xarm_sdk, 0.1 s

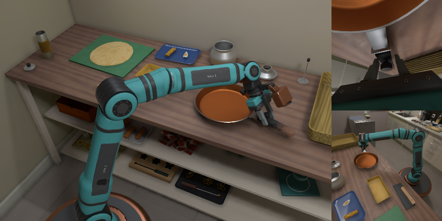R 795 -331 56, 4 -56 -83, 100 8 0, 44. Camera -132 -831 1034, 45 58 -67, 75 -66 -7
arm.set_servo_cartesian([795.5, -330.7, 55.9, -180.0, 34.3, 94.6])
arm.set_gripper_position(337)

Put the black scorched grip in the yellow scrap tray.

arm.set_servo_cartesian([795.2, -330.8, 55.2, -179.9, 34.3, 94.6])
arm.set_gripper_position(28)
